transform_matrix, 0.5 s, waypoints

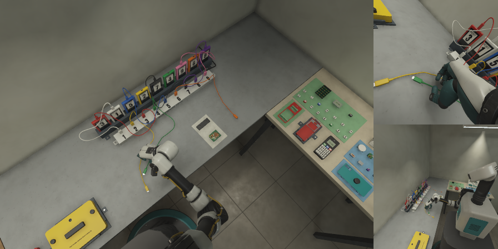R 409 -265 30, -7 13 -99, 87 49 0, 7, tips 17 31 106, 18 63 108, 6 43 74, -10 41 66, -22 39 60. Base. Camera 95 -254 1143, 29 -24 -93, -62 -79 1
matrix: -0.487 0.871 -0.069 0.409 0.861 0.492 0.126 -0.265 0.144 0.002 -0.990 0.030; gripper: 0.007; thumb: 0.017 0.031 0.106; index: 0.018 0.063 0.108; middle: 0.006 0.043 0.074; ring: -0.010 0.041 0.066; little: -0.022 0.039 0.060
base: 0.000 0.000 0.000

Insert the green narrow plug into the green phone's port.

matrix: -0.499 0.863 -0.072 0.394 0.855 0.504 0.118 -0.242 0.138 -0.003 -0.990 -0.006; index: 0.017 0.063 0.107; little: -0.021 0.039 0.060
